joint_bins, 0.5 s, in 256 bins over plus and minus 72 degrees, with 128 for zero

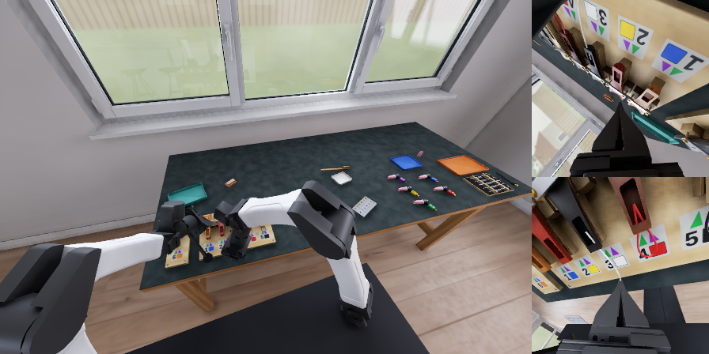R joints 42 28 102 42 73 -103, 364 -19 34, -10 31 -95, -57 -80 -20, 0. L joints 23 20 124 -17 82 47, 473 62 74, 67 -44 -60, -8 76 -64, 0. Camera 32 -25 710, 69 -22 -69, -30 -95 0

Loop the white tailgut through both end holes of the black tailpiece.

126 123 136 103 119 184 0 128 128 128 128 128 128 0
